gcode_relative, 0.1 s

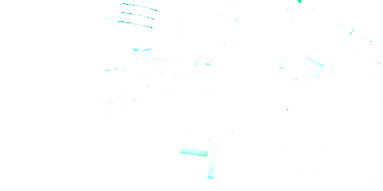R 432 -89 179, 0 0 -100, 0 -100 0, 128. L 448 307 24, 0 0 -100, 89 -46 0, 20. Base. Camera -231 837 403, 73 -58 -36, -62 -79 1

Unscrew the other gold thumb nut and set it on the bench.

T2 G91 G1 X0.7 Y-0.6 Z0.0 A0.0 B0.0 C0.0 S34.9
